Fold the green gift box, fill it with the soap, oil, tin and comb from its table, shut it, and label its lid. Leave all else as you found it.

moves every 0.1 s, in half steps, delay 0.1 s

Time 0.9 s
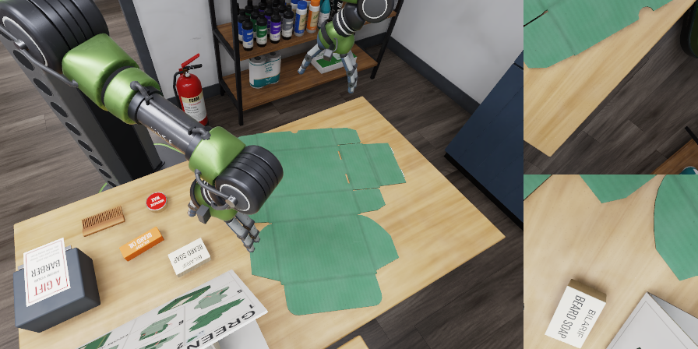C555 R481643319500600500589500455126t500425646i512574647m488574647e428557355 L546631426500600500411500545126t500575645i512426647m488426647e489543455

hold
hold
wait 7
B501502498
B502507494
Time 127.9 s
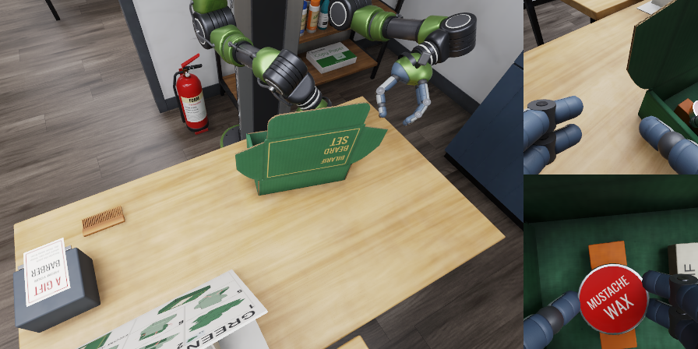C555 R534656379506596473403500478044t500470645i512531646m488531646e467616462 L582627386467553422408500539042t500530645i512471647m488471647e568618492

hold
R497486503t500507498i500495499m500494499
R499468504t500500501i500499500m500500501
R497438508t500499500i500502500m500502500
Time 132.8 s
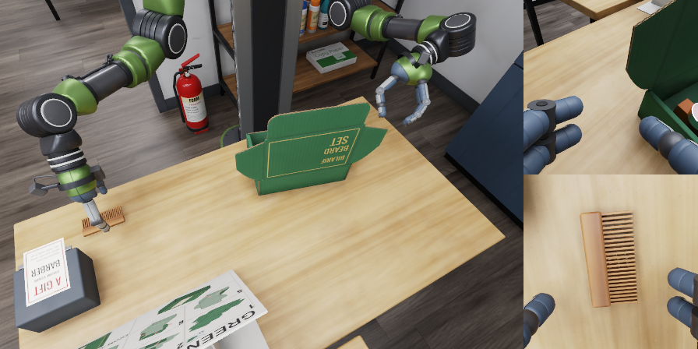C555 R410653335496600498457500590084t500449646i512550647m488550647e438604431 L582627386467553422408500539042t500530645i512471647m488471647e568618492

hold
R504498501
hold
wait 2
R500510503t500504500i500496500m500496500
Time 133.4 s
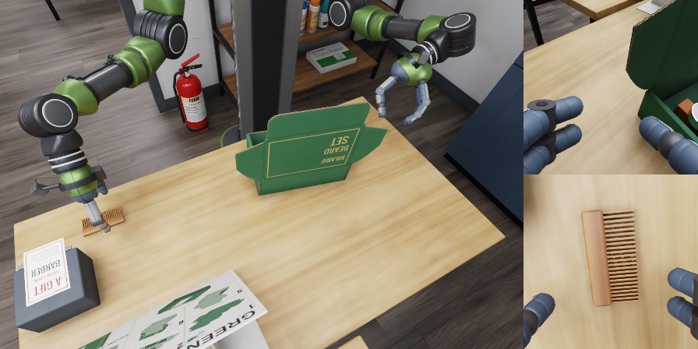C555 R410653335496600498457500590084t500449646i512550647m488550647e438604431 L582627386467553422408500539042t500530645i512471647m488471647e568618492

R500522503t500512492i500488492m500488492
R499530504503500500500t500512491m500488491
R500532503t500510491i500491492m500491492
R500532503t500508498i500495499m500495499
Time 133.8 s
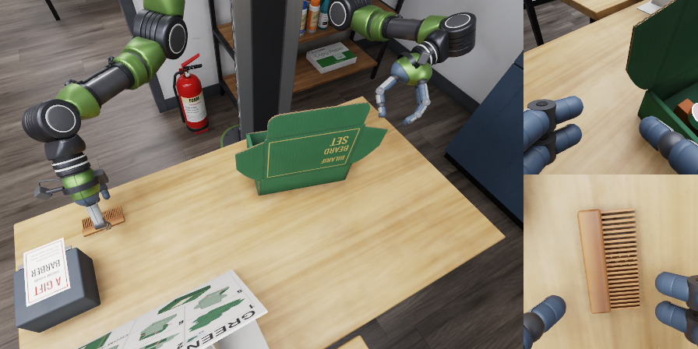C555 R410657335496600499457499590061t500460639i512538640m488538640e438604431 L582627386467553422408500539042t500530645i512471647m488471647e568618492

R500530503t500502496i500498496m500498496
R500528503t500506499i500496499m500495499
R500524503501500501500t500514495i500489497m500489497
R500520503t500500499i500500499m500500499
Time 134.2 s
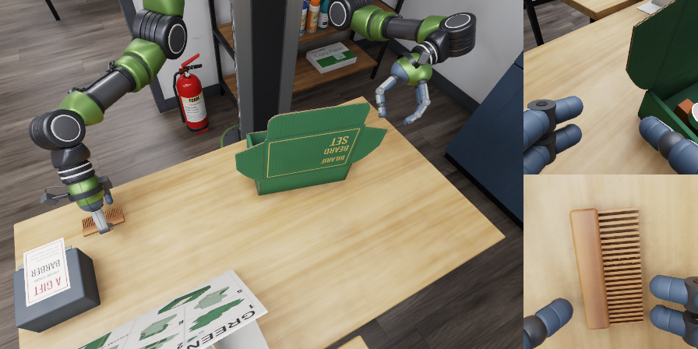C555 R410663335496600500457499590051t500466635i512534637m488534637e438604431 L582627386467553422408500539042t500530645i512471647m488471647e568618492

R501516501t500506497i500495498m500496498
R501516501t500492499i500505497m500505497
R501514501t500500498i500500499m500500499
R500510503t500497500i500503501m500502501
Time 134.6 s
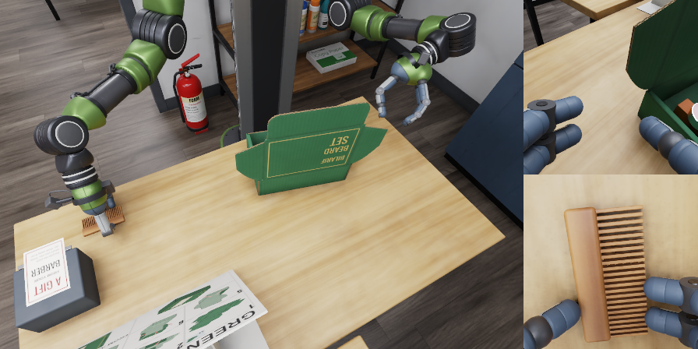C555 R410666335496600500457498590045t500469633i512531635m488531634e438604430 L582627386467553422408500539042t500530645i512471647m488471647e568618492

Rt500501499i500500499m500499500
Rt500501499i500499499m500499499
R500504503
hold
Rt500500499m500500499
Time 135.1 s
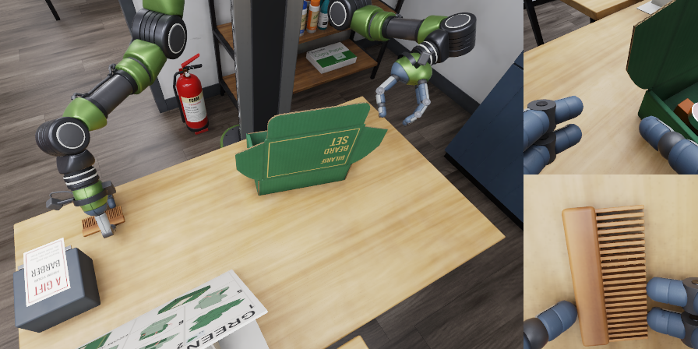C555 R410667335496600500457498590046t500469631i512532634m488532634e438603430 L582627386467553422408500539042t500530645i512471647m488471647e568618492

Rt500501499i500499499m500499499
Rt500504498i500496498m500497499
R500502503t500505498m500496499
Rt500508496i500494495m500494496
Rm500494496
hold
Rt500507498i500495498m500494498
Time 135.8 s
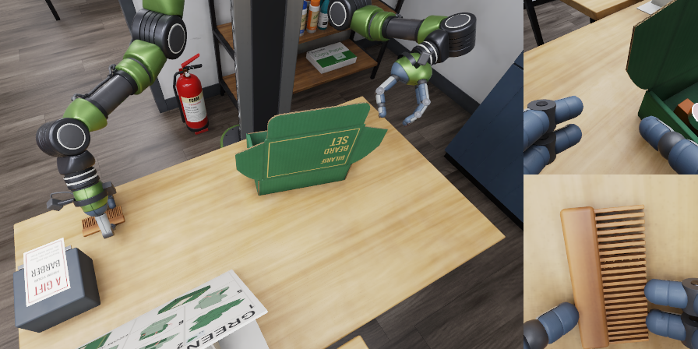C555 R410667335496600500457498590043t500471629i512530631m488530631e438603430 L582627386467553422408500539042t500530645i512471647m488471647e568618492

Rm500495499
Rt500504499i500497500m500497500
Rt500502499i500498500m500498500
hold
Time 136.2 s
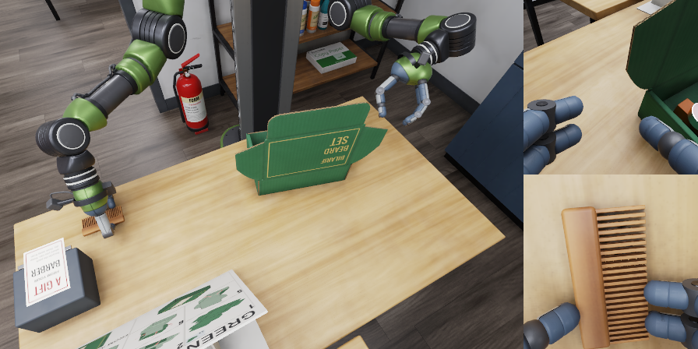C555 R410667335496600501457498590042t500471629i512530630m488530630e438603430 L582627386467553422408500539042t500530645i512471647m488471647e568618492

hold
R500486503t500503499
R504470507499498499500
R527454530499486501500t500504499
R555448555499474501500i500497499m500497500
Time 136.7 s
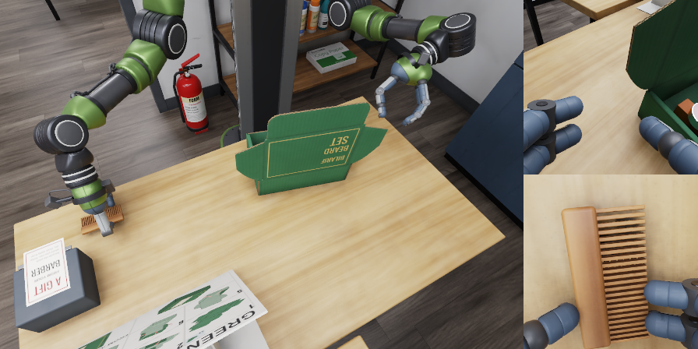C555 R410664336496600500456498590042t500471629i512530630m488530630e438604431 L582627386467553422408500539042t500530645i512471647m488471647e568618492

R580448581500460500500t500505499i500496499
R593450594500454500500m500496500
R600452601501450501500t500506499i500495499m500495499
R601454602501450501500t500506498i500494498m500494498
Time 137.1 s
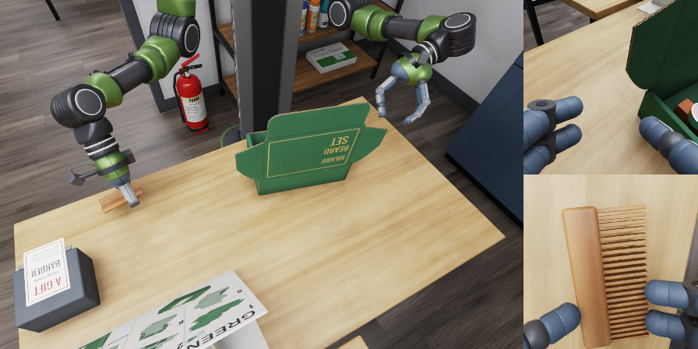C555 R423656349495600498437498577041t500472629i512530631m488530631e444610442 L582627386467553422408500539042t500530645i512471647m488471647e568618492

R604454599503448500500
R607458597503446500500t500507498i500492498m500493498
R614460589503444500500
R619464582501442499500
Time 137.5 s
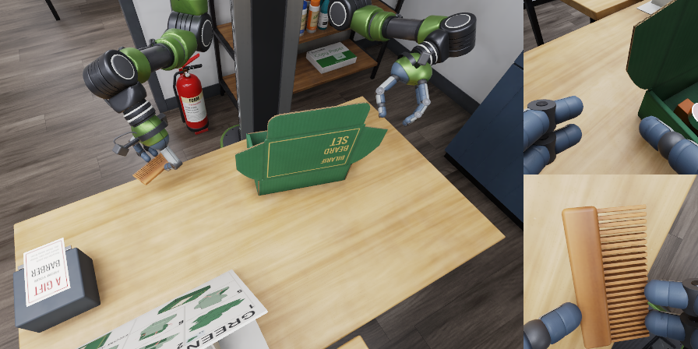C555 R441648366494600497416497554041t500472629i512530631m488530631e452615455 L582627386467553422408500539042t500530645i512471647m488471647e568618492

R627470571501440499500
R633476560503438497500
R641484546503436497500
R644492532503436497500
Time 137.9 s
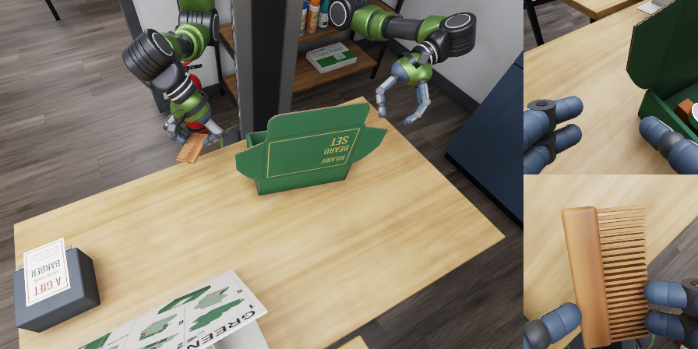C555 R464643377495600496402496521041t500472629i512530631m488530632e456617463 L582627386467553422408500539042t500530645i512471647m488471647e568618492

R647500517503436497500
R648504505501436496500
R650508495501436496500
R647510492503438494500
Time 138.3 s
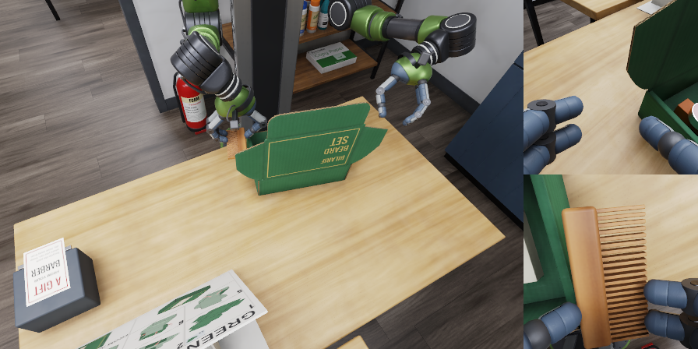C555 R489643380498600496402497483041t500472629i512530631m488530632e460617461 L582627386467553422408500539042t500530645i512471647m488471647e568618492

R636510492503444494500
R615508493501452496500
R575504496500468497500
R537500500
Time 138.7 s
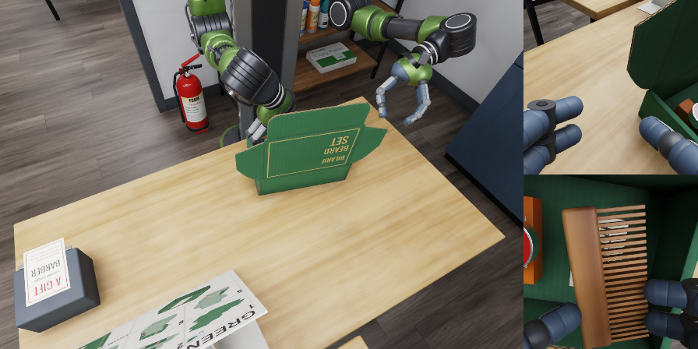C555 R511645378500600497412499452041t500472629i512530631m488530632e467614451 L582627386467553422408500539042t500530645i512471647m488471647e568618492

hold
R500498503500500497500
hold
hold
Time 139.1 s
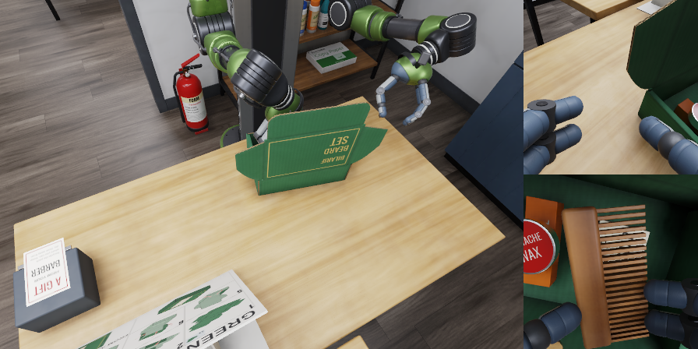C555 R514645378502600497414500449041t500472629i512530631m488530632e468613449 L582627386467553422408500539042t500530645i512471647m488471647e568618492

R500530500
R499558501
R499574501
R499568501
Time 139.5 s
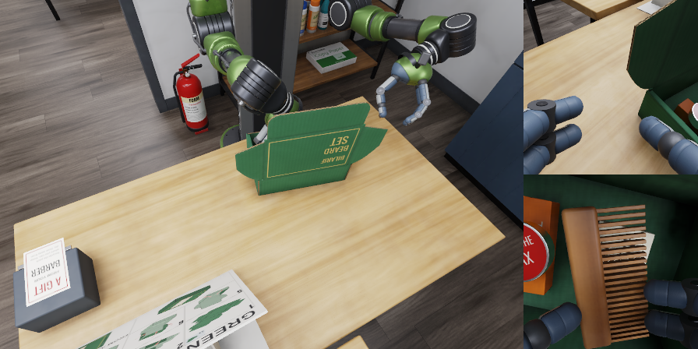C555 R514651378502600497414500449041t500472629i512530631m488530632e468613449 L582627386467553422408500539042t500530645i512471647m488471647e568618492

R499552501
R497538503
R497522503
hold
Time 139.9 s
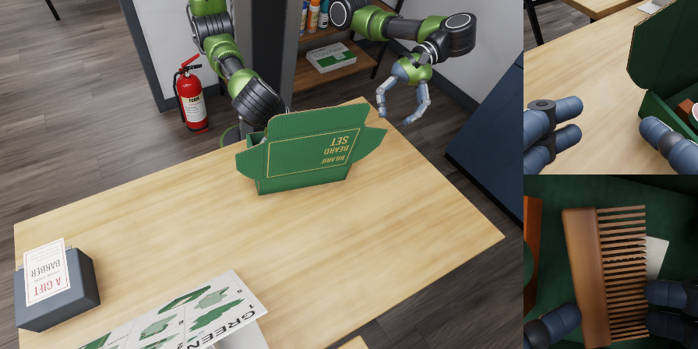C555 R514660378502600497414500449041t500472629i512530631m488530631e467614451 L582627386467553422408500539042t500530645i512471647m488471647e568618492

hold
hold
hold
R499502501
R499500501t500504499i500496499m500497500
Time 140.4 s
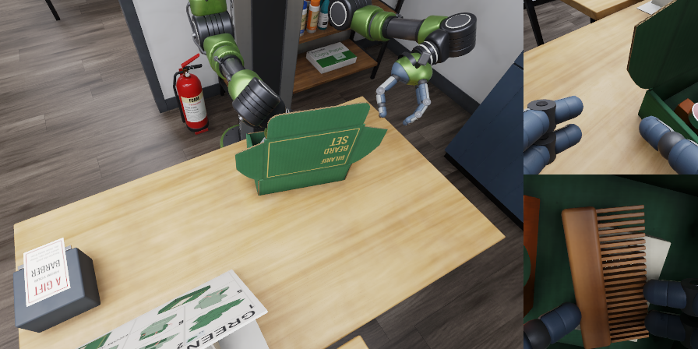C555 R514661378501600497414499449041t500472629i512529631m488530631e467614451 L582627386467553422408500539042t500530645i512471647m488471647e568618492

R499498501t500501500i500500501m500500501
R499496501t500499500i500502500m500502500
R499496501t500497500i500503500m500503501
R499482504t500496500i500505502m500504503
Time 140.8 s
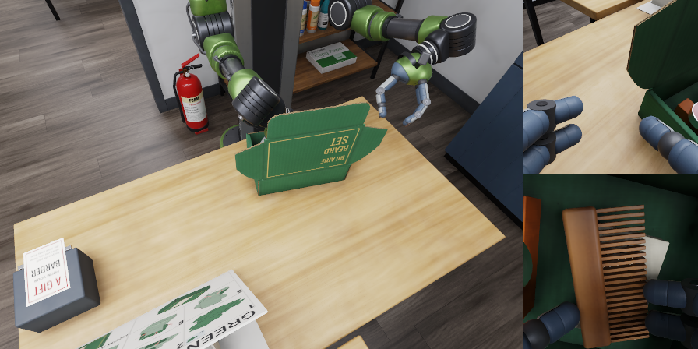C555 R514660378501600497414500449042t500471630i512530632m488530631e467614451 L582627386467553422408500539042t500530645i512471647m488471647e568618492

R497456506t500491507i500508507m500508508
R497430508t500492508
R499410510i500504505m500504505
R499418510
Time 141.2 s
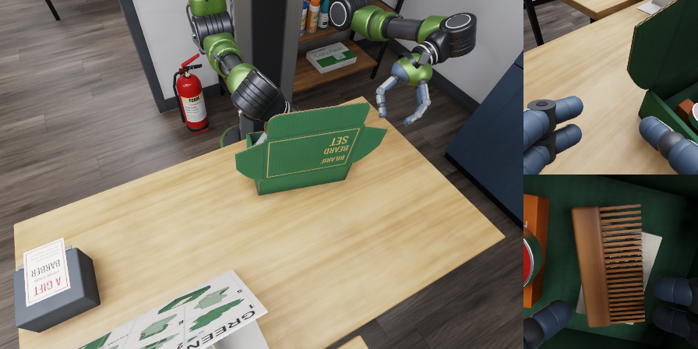C555 R514654379502600497414500449058t500463635i512538637m488538637e467614451 L582627386467553422408500539042t500530645i512471647m488471647e568618492

R499446507
hold
hold
hold
